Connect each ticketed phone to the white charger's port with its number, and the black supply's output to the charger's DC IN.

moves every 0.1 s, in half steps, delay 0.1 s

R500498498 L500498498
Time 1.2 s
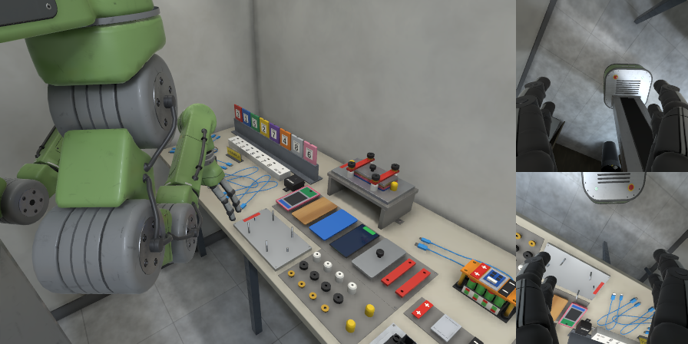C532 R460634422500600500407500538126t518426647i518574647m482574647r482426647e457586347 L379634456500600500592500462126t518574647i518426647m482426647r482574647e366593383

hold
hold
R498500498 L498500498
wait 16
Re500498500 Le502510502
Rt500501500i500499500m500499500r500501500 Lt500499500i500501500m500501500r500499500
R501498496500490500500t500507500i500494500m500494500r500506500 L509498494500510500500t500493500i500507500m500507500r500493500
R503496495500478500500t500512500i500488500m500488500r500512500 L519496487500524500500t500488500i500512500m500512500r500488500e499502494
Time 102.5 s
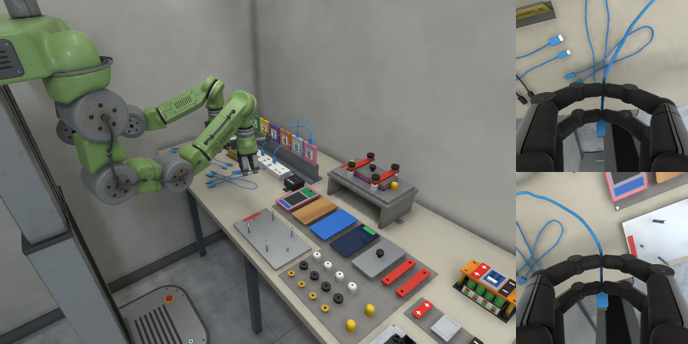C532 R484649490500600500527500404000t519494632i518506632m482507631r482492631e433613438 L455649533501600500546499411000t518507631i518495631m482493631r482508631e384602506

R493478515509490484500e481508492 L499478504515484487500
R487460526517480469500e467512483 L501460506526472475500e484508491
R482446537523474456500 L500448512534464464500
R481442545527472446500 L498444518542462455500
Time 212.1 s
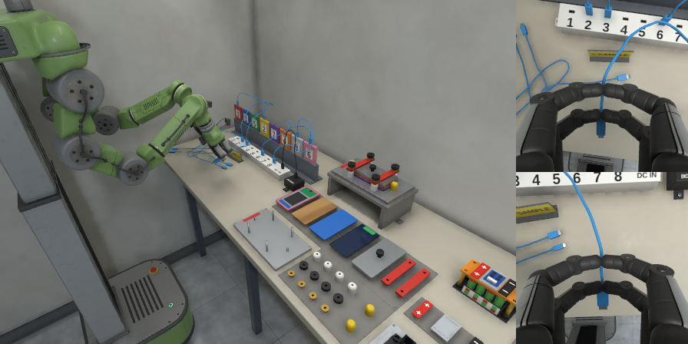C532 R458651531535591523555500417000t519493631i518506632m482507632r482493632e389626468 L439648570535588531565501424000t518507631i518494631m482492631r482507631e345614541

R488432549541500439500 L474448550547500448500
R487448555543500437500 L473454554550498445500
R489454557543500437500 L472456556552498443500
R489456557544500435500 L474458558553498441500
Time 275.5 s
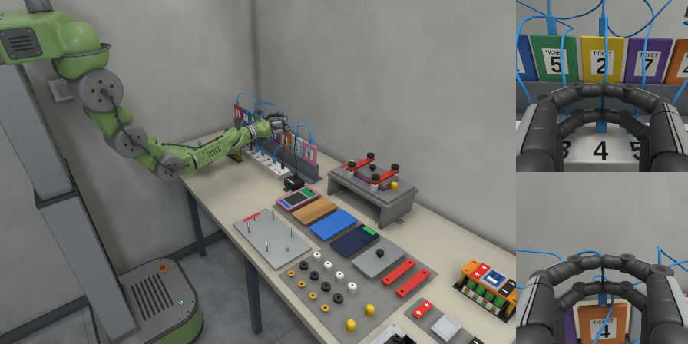C532 R522633566587491548548499412000t519494631i518506632m482508631r482493631e412633483 L485666590583500556556500417000t518506631i518494631m482493632r482508631e362636545

R493528496
R495532497
R496530497 L500498500
Rm500485491
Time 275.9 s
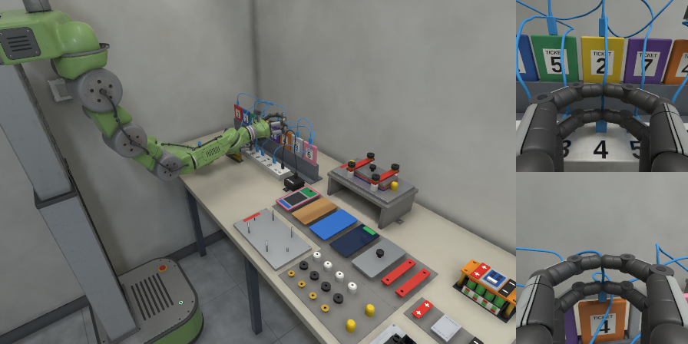C532 R521634566588490547547499412000t519494631i518506632m482508631r482493632e412633483 L485666589583499556556500417000t518506631i518494631m482493632r482508631e362636545

R498524500
R500518500
R500506500
R500498500
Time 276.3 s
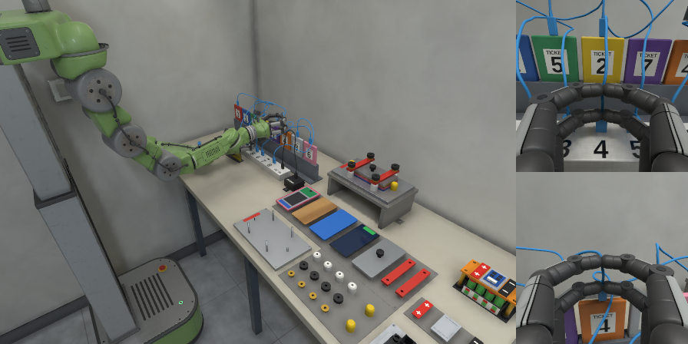C532 R521634566588491547547499412000t519494631i518506632m482508631r482493632e412633483 L484665589583499556556500417000t518506631i518494631m482493632r482508631e362636545

R500496500
hold
hold
hold
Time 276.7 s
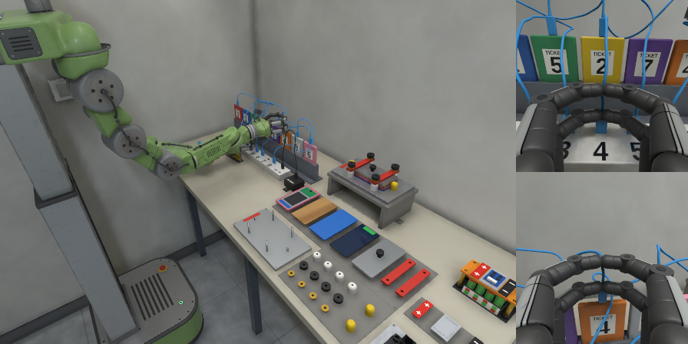C532 R522633566588492547547499412000t519494631i518506632m482508631r482493632e412633483 L485665590583499556556500417000t518506631i518494631m482493632r482508631e362636545

Rt499507494i500488491m500487492r500513491
R498498500t499501496i500496495m500495495r500505495
Rt500494498i500506498m500504498r500496498
Rt500492499i500509499m500507499r500492499
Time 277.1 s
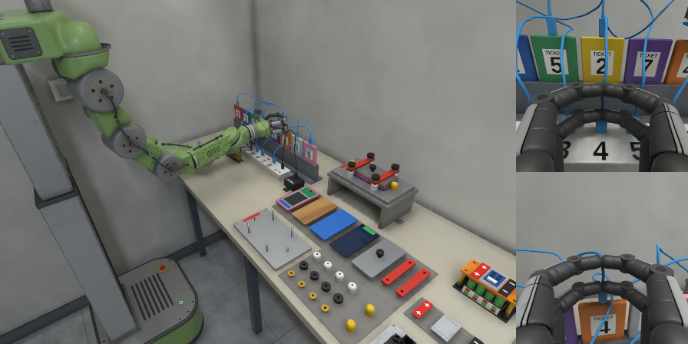C532 R522633566588492547547499412000t518493631i518506631m482508631r482493631e412633482 L485665589583499556556500417000t518506631i518494631m482493632r482508631e362636545

Rt500492501i500510501m500508500r500491500
Rt500496501i500506501m500506501r500494501
Rt500499501m500502501
hold
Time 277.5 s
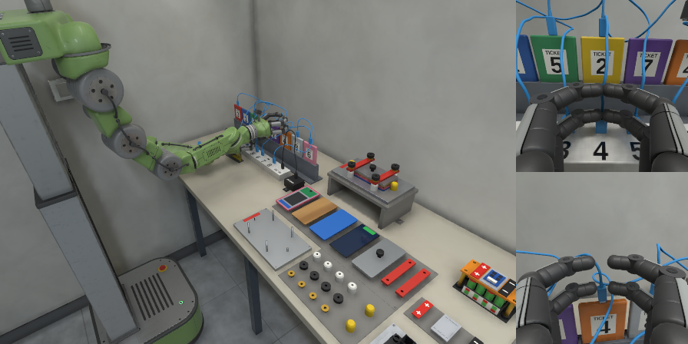C532 R522634566588492547547499412014t518485630i518515630m482515630r482485630e412633482 L485665589583499556556500417000t518506631i518494631m482493632r482508631e362636545

Rm500499500r500501500
R498496500
hold
R498496502
R500496502
R502496502
R504498501
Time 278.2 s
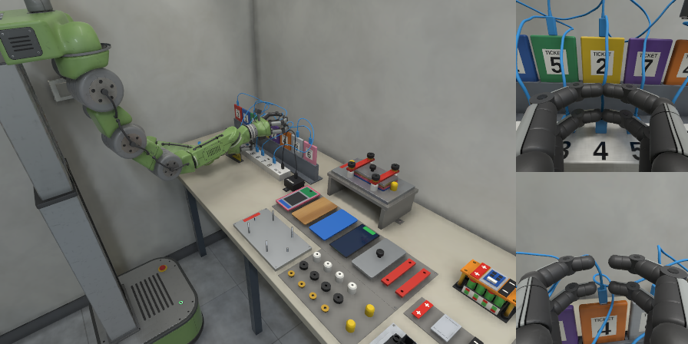C532 R522633567588492547547499412015t518485631i518515630m482515631r482485630e412633483 L485665589583499556556500417000t518506631i518494631m482493632r482508631e362636545

R504498501
R502496500
hold
hold
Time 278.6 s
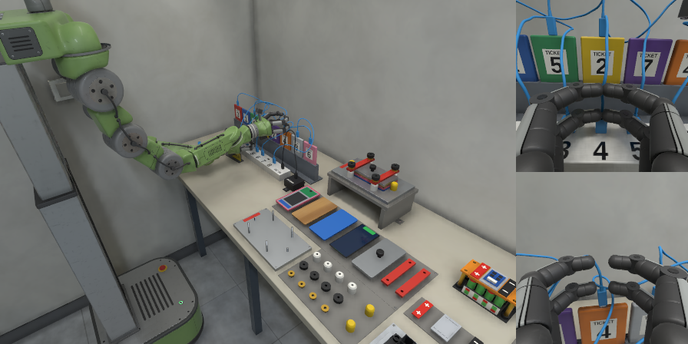C532 R523633567588492547547499412015t518485631i518515630m482515631r482485630e413632483 L485665589583499556556500417000t518506631i518494631m482493632r482508631e362636545

hold
Rt500505500i500495500m500495500r500505500
hold
Rt500505500i500495500m500495500r500505500
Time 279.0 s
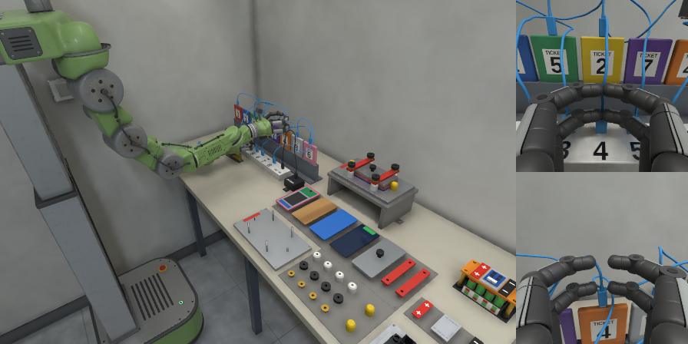C532 R523633567588492547547499412010t518487631i518513631m482513631r482487631e413632483 L485665589583499556556500417000t518506631i518494631m482493632r482508631e362636545

Rt500504500i500495500m500495500r500505500
Rt500504500i500495500m500495500r500505500
Rt500504500i500495500m500495500r500505500
Rt500504500i500495500m500499500r500500499
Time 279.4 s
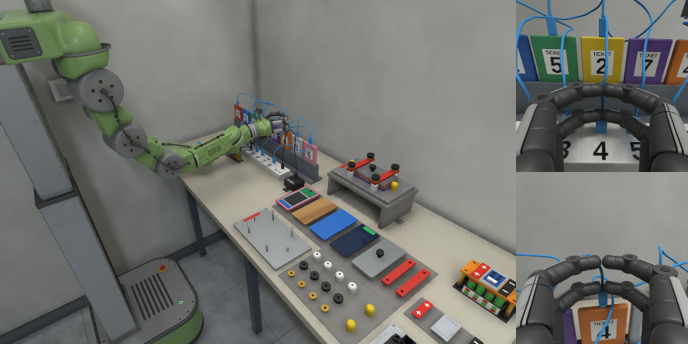C532 R523633567588492547547499412000t518493631i518508631m482509631r482492631e413632483 L485665589583499556556500417000t518506631i518494631m482493632r482508631e362636545

Rt500505500i500495500m500500499r500500499
Rt500505499i500494499
Rt500506499i500493499
Rt500504497i500494496m500494498r500505498
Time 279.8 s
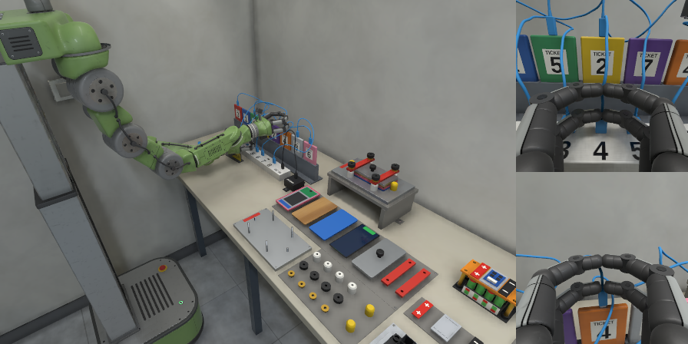C532 R523633567588492547547499412000t518495633i518506633m482509631r482491631e413632483 L485665589583499556556500417000t518506631i518494631m482493632r482508631e362636545

Rt500505495i500491494m500492496r500507496
Rm500492496r500507497
hold
hold
hold
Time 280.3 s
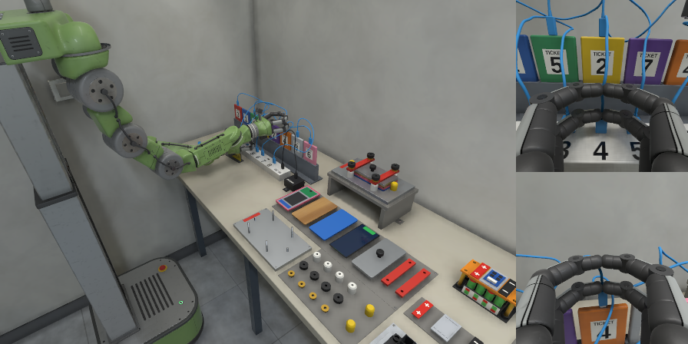C532 R523633567588492547547499412000t518495632i518506632m482507631r482492631e413632483 L485665589583499556556500417000t518506631i518494631m482493632r482508631e362636545

hold
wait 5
R498504498501508504500
R498510498500516508500
R496520499501514506500
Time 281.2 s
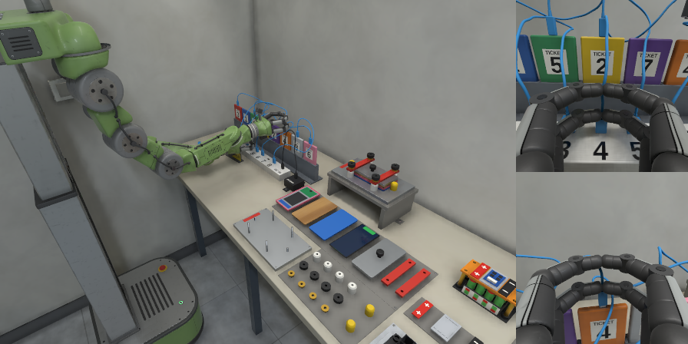C532 R523633567589493546546500411000t518495632i518506632m482507631r482492631e413632484 L485665589583499556556500417000t518506631i518494631m482493632r482508631e362636545

R495530497
R495534497t500506496i500491495m500492496r500507496
R496534497499500504500t500507496i500490494m500491495r500508495
R498534498i500489493m500490494
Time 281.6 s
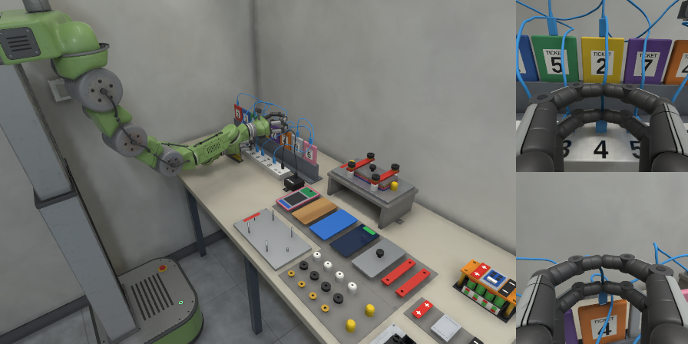C532 R523634566591493540540501408000t518495632i518506632m482508631r482493631e413631486 L484665589583499556556500417000t518506631i518494631m482493632r482508631e362636545

Rt500508495m500489494r500510494
R498528500i500488492m500488493
R498520500t500509494i500487492m500487492r500511493
R498510500i500486491r500512492
